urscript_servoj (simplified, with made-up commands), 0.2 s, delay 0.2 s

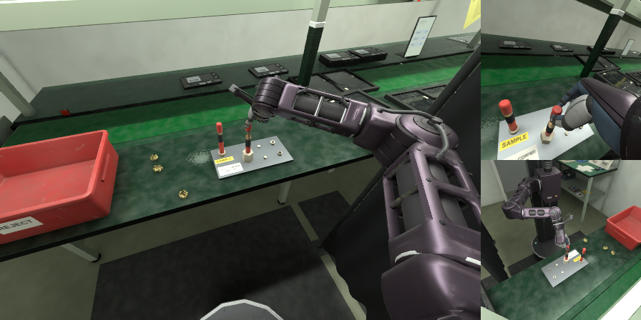R joints 88 40 -84 99 49 -77 106, 607 -123 933, 25 36 -90, 82 -58 0, 7, tips 13 25 104, 13 52 105, 6 38 54, -9 35 48, -18 34 44. Torso joints 556. Camera 123 -22 1282, 68 -10 -72, -15 -99 -1
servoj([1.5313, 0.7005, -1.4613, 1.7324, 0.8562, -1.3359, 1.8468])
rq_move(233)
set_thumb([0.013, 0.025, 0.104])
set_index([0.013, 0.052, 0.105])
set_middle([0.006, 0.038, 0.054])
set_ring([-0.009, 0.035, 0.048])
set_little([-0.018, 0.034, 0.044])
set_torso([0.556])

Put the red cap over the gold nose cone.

servoj([1.5206, 0.7018, -1.4617, 1.7265, 0.8562, -1.3275, 1.8435])
rq_move(255)
set_thumb([0.014, 0.034, 0.102])
set_index([0.014, 0.044, 0.103])
